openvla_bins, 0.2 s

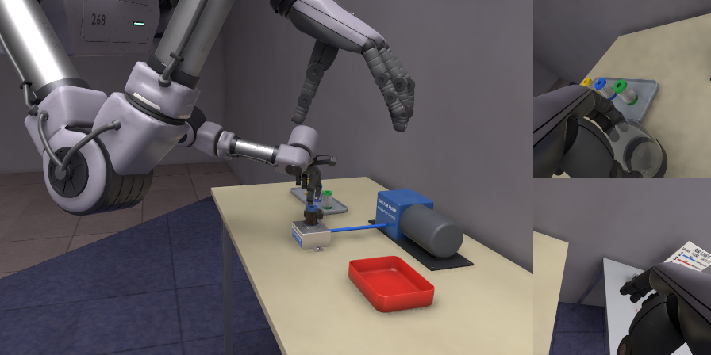R 96 -73 516, -1 96 29, 96 8 -25, 96, tips 15 -12 123, 26 105 124, 5 106 125, -16 106 122, -40 102 103. L 136 67 1297, -1 96 29, -27 28 -92, 47, tips 15 -15 124, 23 -80 125, 5 -75 125, -12 -43 55, -28 -40 51. Base. Camera 1354, 1 -96 -28

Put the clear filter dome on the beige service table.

128 128 128 128 128 128 255 128 128 128 128 128 128 128 128 128 128 128 128 128 128 128 128 140 131 127 128 127 85 128 129 129 128 127 128 128 128 128 128 128 128 128 128 128 128 128 128
